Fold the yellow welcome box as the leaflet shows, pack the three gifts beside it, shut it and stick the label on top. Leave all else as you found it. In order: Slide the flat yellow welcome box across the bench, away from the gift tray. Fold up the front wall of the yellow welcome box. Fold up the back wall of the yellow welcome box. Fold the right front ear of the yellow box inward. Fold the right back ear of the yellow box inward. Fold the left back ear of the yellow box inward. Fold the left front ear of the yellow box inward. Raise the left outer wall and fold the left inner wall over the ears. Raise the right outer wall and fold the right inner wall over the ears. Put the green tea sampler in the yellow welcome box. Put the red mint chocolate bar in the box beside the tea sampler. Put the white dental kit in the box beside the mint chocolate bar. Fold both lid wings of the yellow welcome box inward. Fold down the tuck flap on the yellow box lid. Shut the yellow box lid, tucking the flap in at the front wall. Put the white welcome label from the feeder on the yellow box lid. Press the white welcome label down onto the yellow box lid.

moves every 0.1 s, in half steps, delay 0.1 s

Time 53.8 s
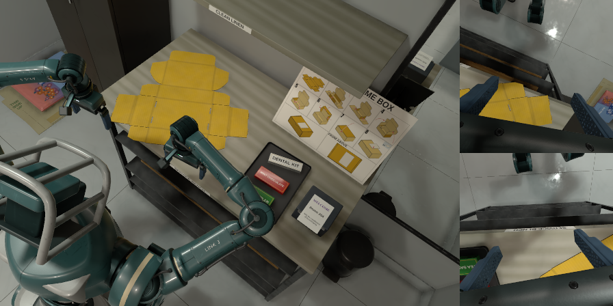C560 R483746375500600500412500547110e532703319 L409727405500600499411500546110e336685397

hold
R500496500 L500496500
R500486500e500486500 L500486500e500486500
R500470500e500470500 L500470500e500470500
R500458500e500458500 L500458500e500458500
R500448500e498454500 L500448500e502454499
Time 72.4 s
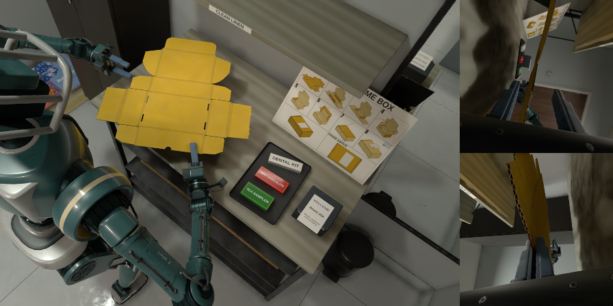C560 R487747401483480597502598520003e494730278 L426741473590502457500400495050e319704464

L548508479503500495500
L560508473
L560504472
R500498500502500500500 L559500471e538508511
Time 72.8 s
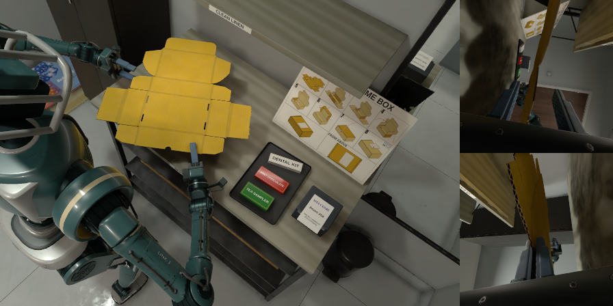C560 R487747401483480597502598520003e494730278 L435742469590501457497400493050e326707466

L559500471e542506512
L559500471e541510510
L556500473e537512507
L535500484e524508504
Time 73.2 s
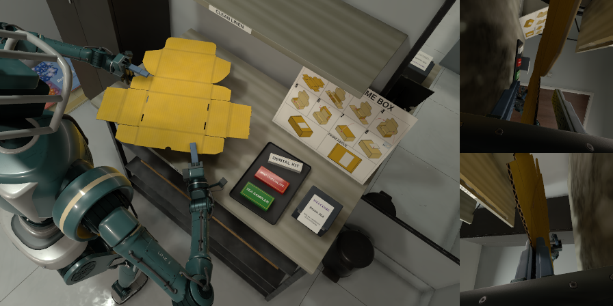C560 R487747401483480597502598520003e494730278 L448742463590501457498400494050e334708468

L512500495e512500503
L500500500500500500500
hold
L500500500500500500460
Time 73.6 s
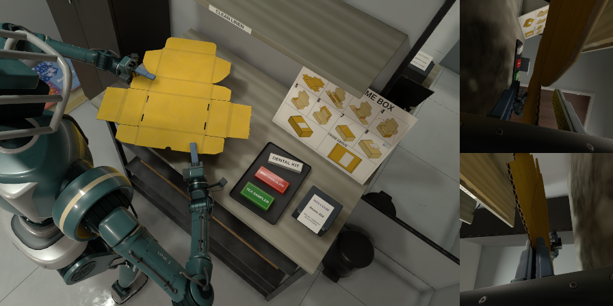C560 R487747401484480597502598520003e494730278 L450742462590501457497400493050e336708468

L500500500500500500460
L500500500500500500460
L500500500500500500464
hold
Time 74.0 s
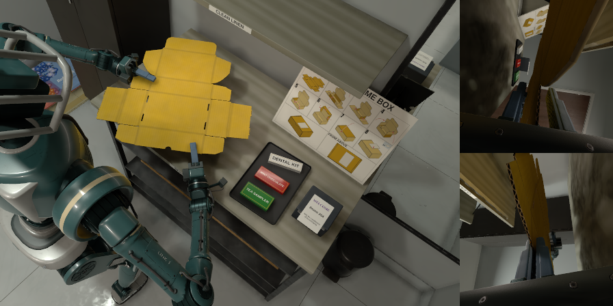C560 R487747401484480597502598520003e494730278 L450742462590501457498400493023e336708468

hold
hold
hold
hold
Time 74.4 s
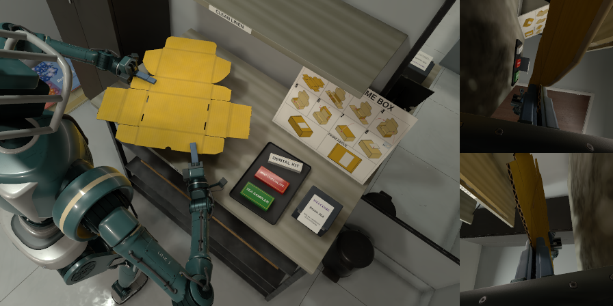C560 R487747401484480597502598520003e494730278 L450742462590500457497400494003e336708468

hold
hold
hold
L500498500502500500500
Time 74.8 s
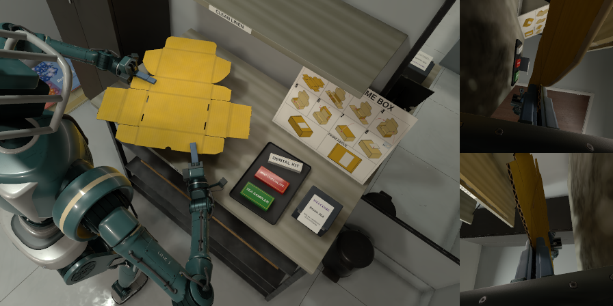C560 R487747401484480597502598520003e494730278 L450742462590500457497400494003e336708468

L500490498508500500500
R500500500 L501480496515500499500
R500502500498498501500 L503472497521500499500
R498502500489494502500 L505474497527502500500
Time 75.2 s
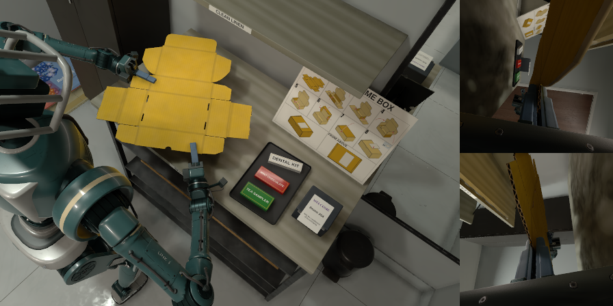C560 R488747401484480597502598521003e494729278 L451739461590503457497401487003e334706468

R490504498479488501500 L508486502529506499500
R484506496473482500500 L509502506527510498500
R482508498468478503500 L508512508526512496500
R480508497466476504500 L508516508528512496500
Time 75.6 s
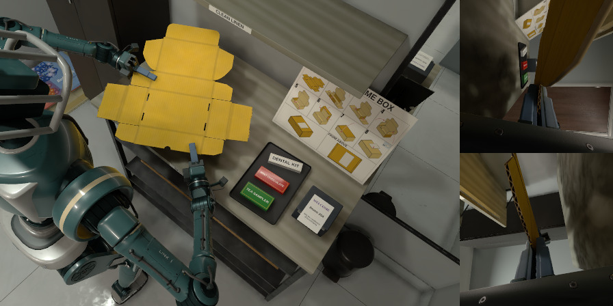C560 R486748401478492597500600509003e497723278 L452737462589509455495405470003e335703469

R480508497466478506500 L509516506528512496500
R482508498467478508500 L509516506528512496500
R482508500466478512500 L509518506528512494500
R482508500466480514500 L509518506528514494500
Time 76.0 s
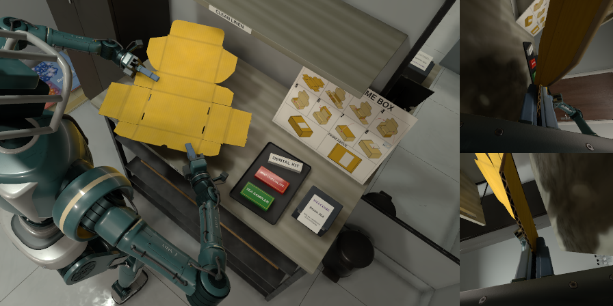C560 R482749401462514591494598483003e504711282 L454740464586516451489413452003e341704470

R482508500467480517500 L507516504526514494500
R481510502467482519500 L507516504526512494500
R483510504467486519500 L507518504529512493500
R482508506467492519500 L507518506529514491500
